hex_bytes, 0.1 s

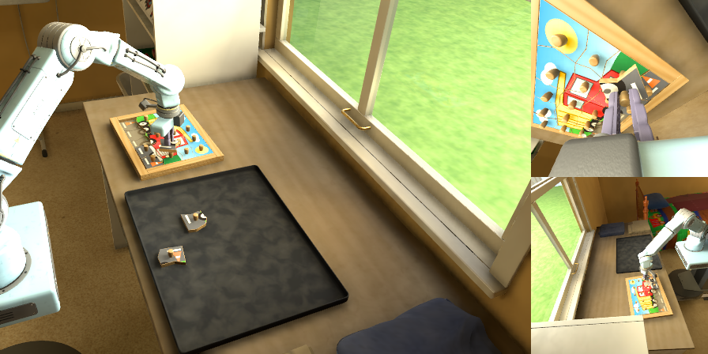R -230 841 1261, 0 100 0, -29 0 -96, 13. Base. Camera 1689, 4 61 79, 100 -7 0

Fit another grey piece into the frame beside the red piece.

77A7E57FD80280298BDFB800800800
